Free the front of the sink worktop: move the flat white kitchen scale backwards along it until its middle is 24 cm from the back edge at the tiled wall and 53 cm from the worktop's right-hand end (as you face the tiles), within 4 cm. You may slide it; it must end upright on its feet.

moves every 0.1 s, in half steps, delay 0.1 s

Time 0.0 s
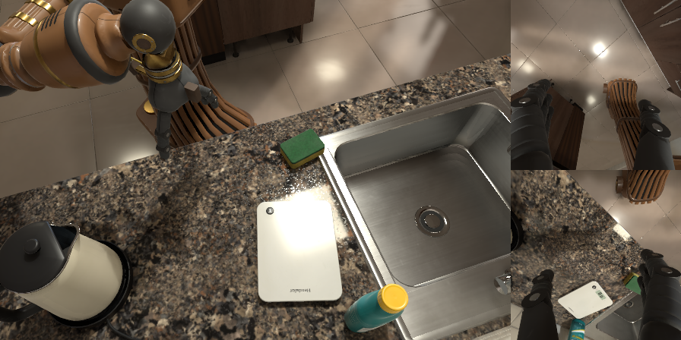C560 R455642357500600500546500589126t500425645i523574647m500574647r477574647e374610367 L560642542500600500453500411126t500576645i523426647m500426647r477426647e506543595

hold
R508500490500500496500e512534496
R522498474500500490500e530574490
R539500454498500482500e544584491
R551504437496498476500
R559506425496498474500
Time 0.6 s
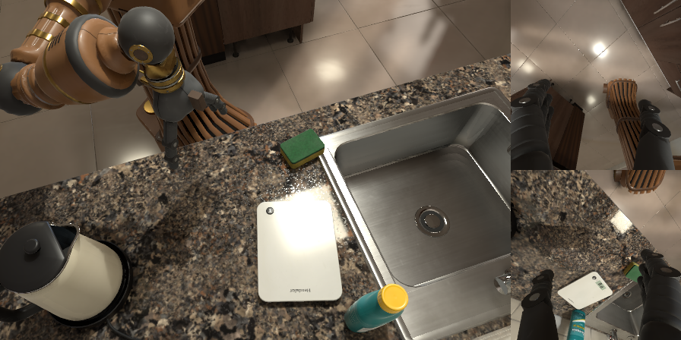C560 R461642350510599500546496589126t500425645i523574647m500574647r477574647e380622365 L560642542500600500453500411126t500576645i523426647m500426647r477426647e507542595

R565506419496500472500
R567514419494498472500
R567522419492498474500
R569528421492498476500
R573534427494498478500
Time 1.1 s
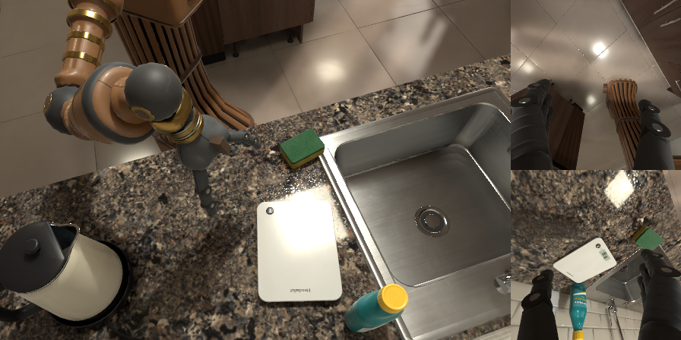C560 R479646328534594497542487590126t500425645i523574647m500574647r477574647e397638365 L560642542500600500453500411126t500576645i523426647m500426647r477426647e506543595

R577542435494496482500
R579550445492494486500
R583554457492494488500
R586556467494492490500
R588556477494490492500
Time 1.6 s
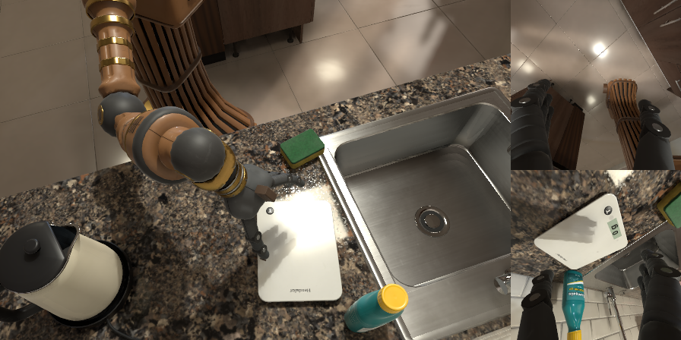C560 R499657314546589496536485592126t500425645i523574647m500574647r477574647e419647369 L560642542500600500454500411126t500576645i523426647m500426647r477426647e506543595

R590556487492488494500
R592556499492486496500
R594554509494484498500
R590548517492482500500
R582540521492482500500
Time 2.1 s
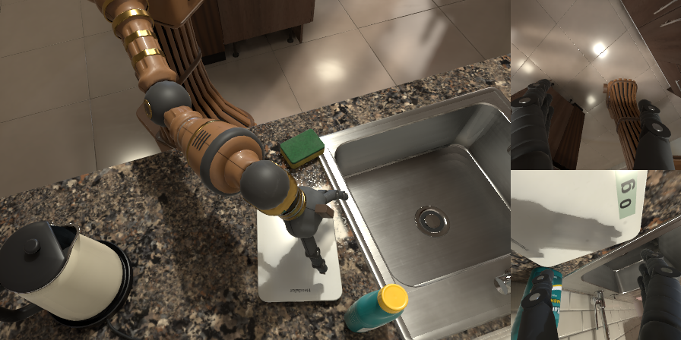C560 R527674312551586500521488597126t500425645i523574647m500574647r477574647e442647375 L560642542500600500454500411126t500576645i523426647m500426647r477426647e507543595

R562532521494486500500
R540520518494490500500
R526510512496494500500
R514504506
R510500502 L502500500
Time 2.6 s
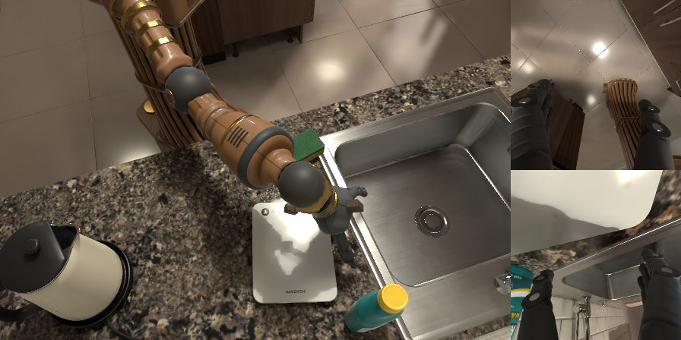C560 R539680317550587501511492599126t500425645i523574647m500574647r477574647e454643380 L559642542500600500453500412126t500576645i523426647m500426647r477426647e507543596

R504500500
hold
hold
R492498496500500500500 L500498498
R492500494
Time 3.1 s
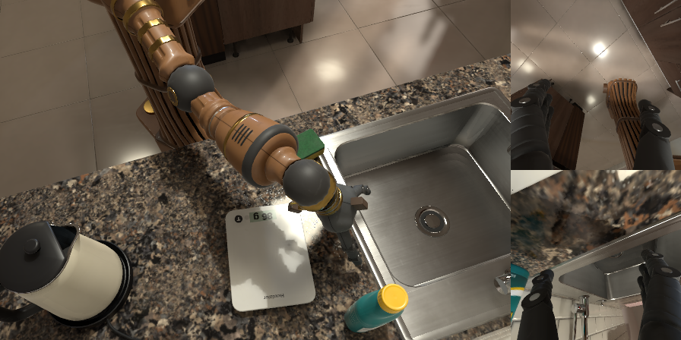C560 R540680317550587501510492599126t500425645i523574647m500574647r477574647e456642381 L559642542500600500454500411126t500576645i523426647m500426647r477426647e506543596

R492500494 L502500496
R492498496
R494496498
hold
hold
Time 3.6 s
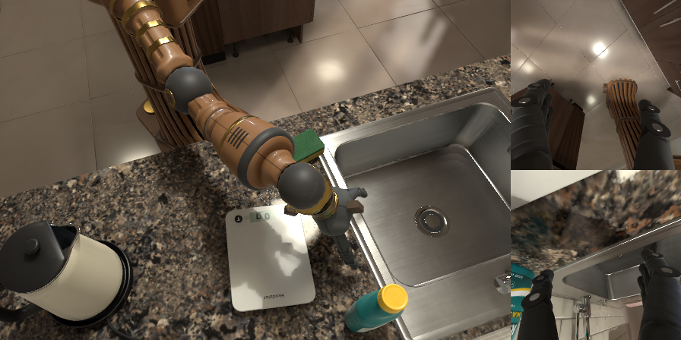C560 R539680316550587501510492599126t500425645i523574647m500574647r477574647e454642380 L560642541500600500453500412126t500576645i523426647m500426647r477426647e506542595

hold
R486500504500496500500
R468500508500490500500
R450502509500486500500
R442506511500484500500
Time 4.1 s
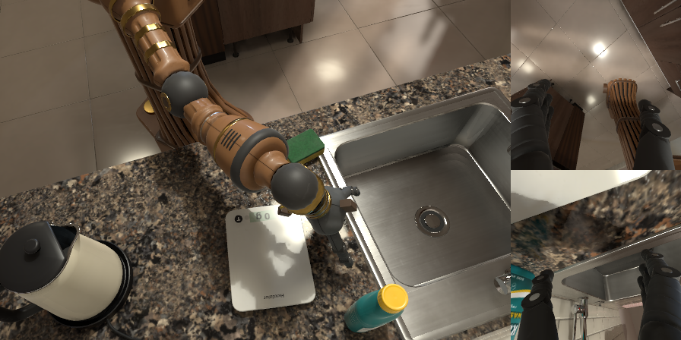C560 R534680317550587504506492600126t500425645i523574647m500574647r477574647e452645379 L560642542500600500453500411126t500576645i523426647m500426647r477426647e506543595

R444516511500484500500
R450522509500486500500
R460526504 L500500500
R470528498502498500500
R476520490
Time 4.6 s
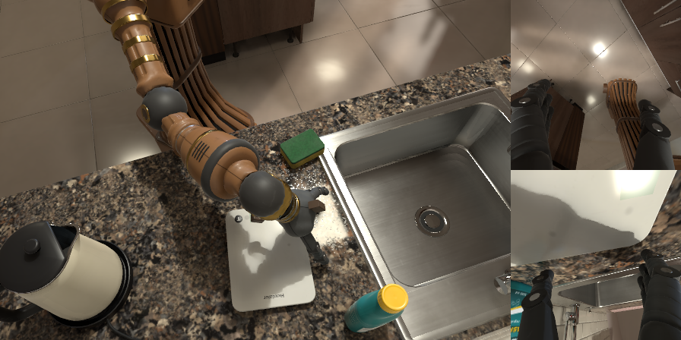C560 R521686319549587509495493600126t500425645i523574647m500574647r477574647e438654377 L560642541500600500454500411126t500576645i523426647m500426647r477426647e507543595

R476508486
R474500482 L498498502
R474500480
R470500474
R464500468
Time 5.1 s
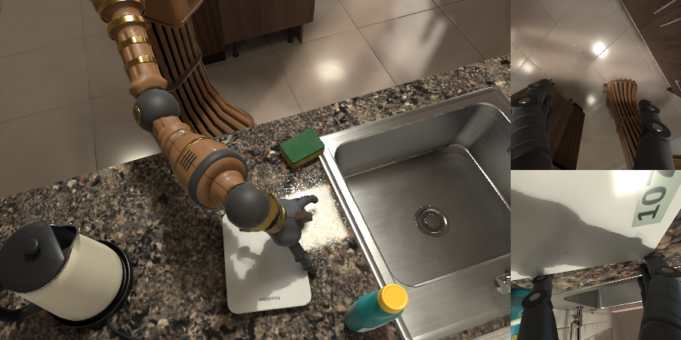C560 R515687315549587509495492600126t500425645i523576646m500574647r477574647e434654375 L560642542500600500454500411126t500576645i523426647m500426647r477426647e506543595

R458500461i500497501
R457502457 L498498498
R460502464i500494503
R472502474t500499499i500493503 L500500496
R482502484i500492503
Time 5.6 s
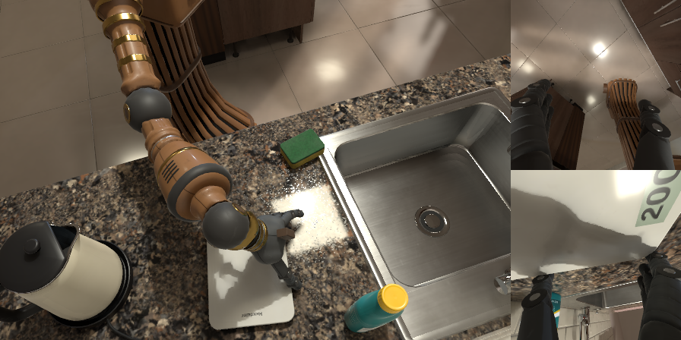C560 R507687306549586509495492600126t500425645i523578645m500574647r477574647e431649372 L560642542500600500453500411126t500576645i523426647m500426647r477426647e506543595

Rt500498499
Ri500491504
hold
R498500498t500500501i500492503
R504488506t500501501 L498498500
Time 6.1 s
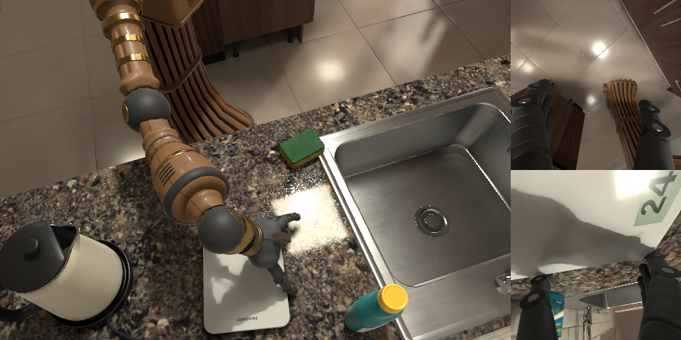C560 R505687305549587509496492600126t500423644i523576646m500574647r477574647e431648371 L560642541500600500453500412126t500576645i523426647m500426647r477426647e506542595

R512474514i500491503
R516454524
R516436534i500503499
R512424538i500505498
R508422538i500506498
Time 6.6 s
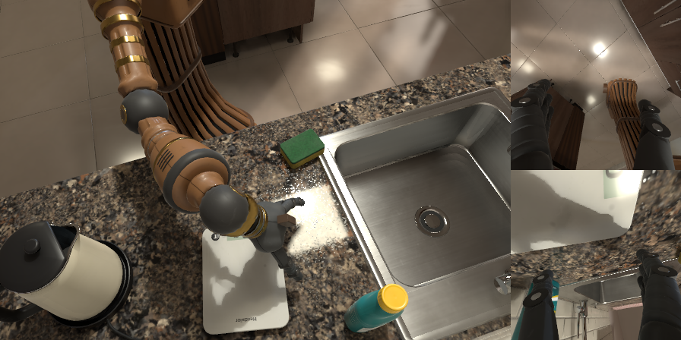C560 R508676311549587509495492600126t500424645i523569648m500574647r477574647e430649372 L560642541500600500454500411126t500576645i523426647m500426647r477426647e507543595

R504426532
R502434526
R502450520
R500466514
R500482506
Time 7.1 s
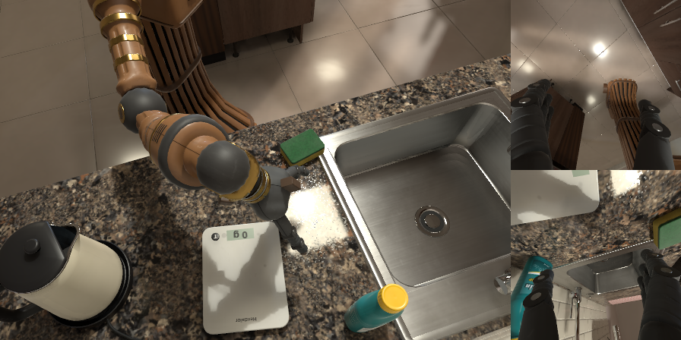C560 R509660318549587509495493600126t500424645i523574647m500574647r477574647e430647371 L560642542500600500454500411126t500576645i523426647m500426647r477426647e507543595

hold
R500500500
hold
hold
hold
R500500502
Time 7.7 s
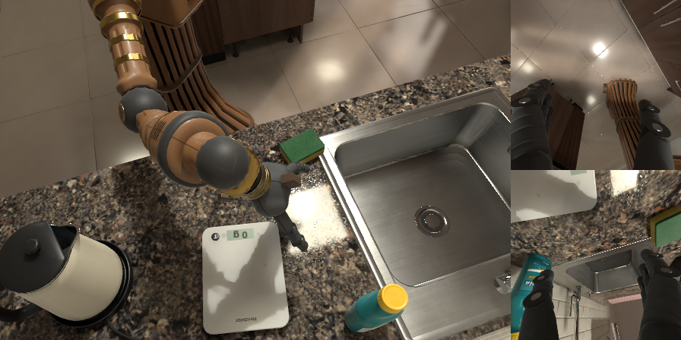C560 R509657319549587509495492600126t500424645i523574647m500574647r477574647e430646370 L560642541500600500453500411126t500576645i523426647m500426647r477426647e507543595

R504500502
R504498506
R504498506
L502500498
R502502498
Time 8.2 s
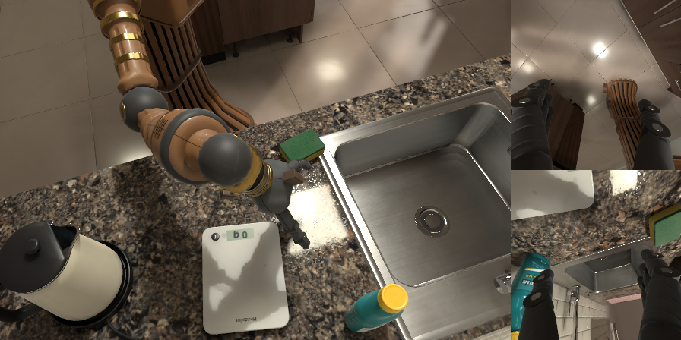C560 R510657320549587509495492600126t500424645i523574647m500574647r477574647e431647371 L559642542500600500454500411126t500576645i523426647m500426647r477426647e506542595

hold
R498498500
hold
hold
R502500502
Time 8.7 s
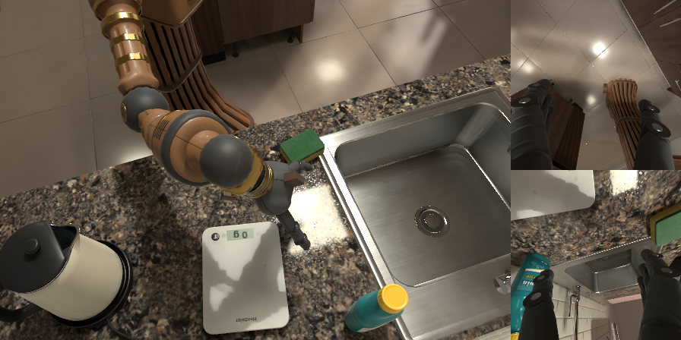C560 R510658320549587509495492600126t500424645i523574647m500574647r477574647e431647371 L560642542500600500453500412126t500576645i523426647m500426647r477426647e506542595

hold
hold
hold
hold
hold
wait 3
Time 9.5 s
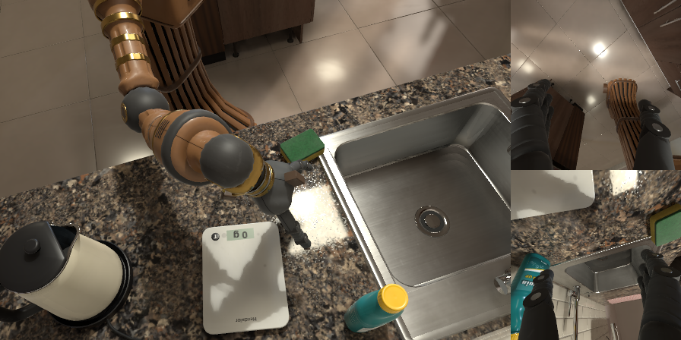C560 R511658320549587509495492600126t500424645i523574647m500574647r477574647e431647371 L560642542500600500453500411126t500576645i523426647m500426647r477426647e506543595

hold
hold
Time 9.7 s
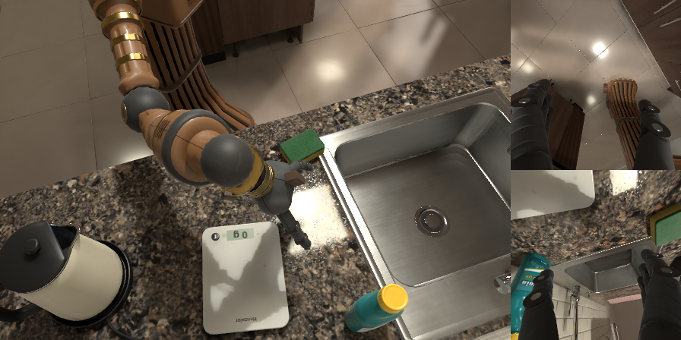C560 R511658320549587509495492600126t500424645i523574647m500574647r477574647e431647371 L560642542500600500454500411126t500576645i523426647m500426647r477426647e506543595

hold
hold
R500498500
R502500500
R502500502
hold
hold
hold
L500500498
hold
hold
hold
R500498500
done
